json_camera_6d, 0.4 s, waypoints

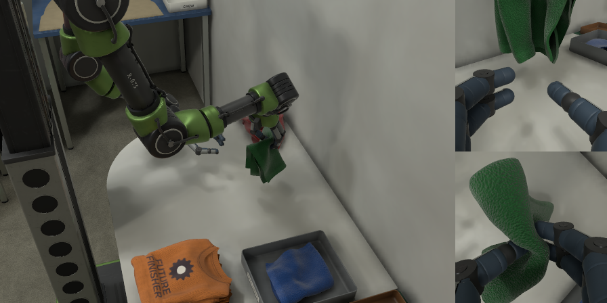R 126 -29 1485, 22 64 73, 87 22 -45, 1, tips 0 -7 142, 12 10 145, -12 12 146. L -34 -20 1588, 91 38 -15, -38 66 -65, 31, tips 0 25 146, 12 -24 147, -12 -24 146. Base. Camera 1152, 0 -76 -65
{"right": {"position": [0.126, -0.029, 1.485], "rotation": [0.446, -0.734, 0.512, 0.868, 0.216, -0.447], "gripper": 0.001, "thumb": [0.000, -0.007, 0.142], "index": [0.012, 0.010, 0.145], "middle": [-0.012, 0.012, 0.146]}, "left": {"position": [-0.034, -0.020, 1.588], "rotation": [0.143, -0.650, -0.746, -0.380, 0.660, -0.648], "gripper": 0.031, "thumb": [0.000, 0.025, 0.146], "index": [0.012, -0.024, 0.147], "middle": [-0.012, -0.024, 0.146]}, "base": [0.000, 0.000, 0.000]}

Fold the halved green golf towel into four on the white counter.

{"right": {"position": [0.122, -0.037, 1.478], "rotation": [0.580, -0.691, 0.431, 0.791, 0.351, -0.501], "gripper": 0.000, "thumb": [0.000, 0.014, 0.129], "index": [0.012, -0.009, 0.135], "middle": [-0.012, -0.010, 0.134]}, "left": {"position": [-0.039, -0.014, 1.588], "rotation": [0.156, -0.705, -0.692, -0.344, 0.618, -0.707], "gripper": 0.030, "thumb": [0.000, 0.024, 0.146], "index": [0.012, -0.024, 0.147], "middle": [-0.012, -0.024, 0.147]}, "base": [0.000, 0.000, 0.000]}
